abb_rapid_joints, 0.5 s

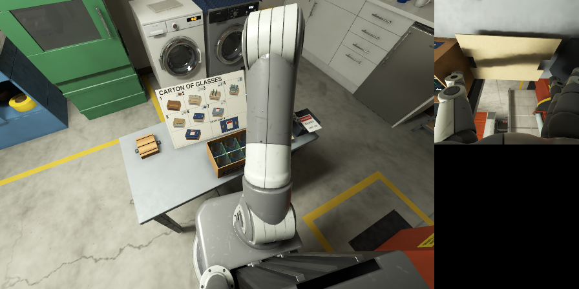R joints 5 35 -26 104 -17 71 30, 451 -251 94, -34 -5 -94, 15 -99 0, 152, tips 0 -100 172, 30 127 155, 0 101 173, -30 126 156. Torso joints 717. Base. Camera 7 140 772, 52 -13 -84, -24 -97 0
MoveAbsJ [5.3,34.8,-26.3,104.0,-16.8,70.8,30.3], vmax, fine, tool0;
g_MoveTo 152.3;
Set_thumb [0.0,-100.4,172.3];
Set_index [30.3,126.6,155.3];
Set_middle [0.0,101.1,173.1];
Set_ring [-30.3,126.1,155.5];
Set_torso [717.3];
Set_base [0.0,0.0,0.0];

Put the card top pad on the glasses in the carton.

MoveAbsJ [6.2,39.1,-25.1,104.5,-13.6,65.1,31.7], vmax, fine, tool0;
Set_thumb [0.0,-99.9,172.3];
Set_index [30.3,127.3,154.5];
Set_middle [0.0,100.5,173.7];
Set_ring [-30.3,126.7,155.7];
